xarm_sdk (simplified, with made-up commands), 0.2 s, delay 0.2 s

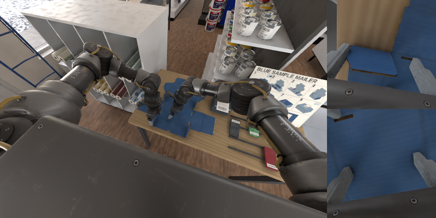R 512 89 17, 1 26 -97, 100 -5 0, 102. L 422 185 36, -1 0 -100, 100 -5 -1, 101. Base. Camera 113 21 684, 50 17 -85, 31 -95 0
right.set_servo_cartesian([511.9, 88.9, 16.8, 179.9, -14.8, 87.0])
right.set_gripper_position(786)
left.set_servo_cartesian([421.7, 184.6, 35.6, -179.6, 0.1, 87.0])
left.set_gripper_position(780)
base.move(0.0, 0.0, 0.0)

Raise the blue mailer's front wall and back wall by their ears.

right.set_servo_cartesian([511.0, 88.7, 8.8, 180.0, -14.8, 87.0])
right.set_gripper_position(788)
left.set_servo_cartesian([438.3, 184.0, 59.6, -180.1, -0.1, 87.0])
left.set_gripper_position(772)
